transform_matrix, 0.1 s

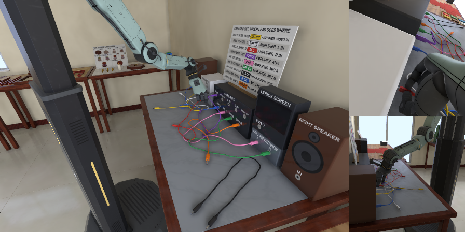R 641 -106 825, 30 -2 -95, -55 -82 -15, 0, tips 22 43 128, 25 67 130, 8 54 75, -13 52 67. Base. Camera -220 -746 1310, 59 65 -49, 71 -70 -6
matrix: 0.779 -0.552 0.296 0.641 -0.572 -0.820 -0.022 -0.106 0.255 -0.152 -0.955 0.825; gripper: 0.000; thumb: 0.022 0.043 0.128; index: 0.025 0.067 0.130; middle: 0.008 0.054 0.075; ring: -0.013 0.052 0.067
base: 0.000 0.000 0.000

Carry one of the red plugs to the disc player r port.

matrix: 0.770 -0.557 0.311 0.645 -0.576 -0.816 -0.036 -0.109 0.274 -0.152 -0.950 0.826; thumb: 0.024 0.052 0.124; index: 0.026 0.059 0.126; middle: 0.008 0.054 0.076; ring: -0.013 0.051 0.067
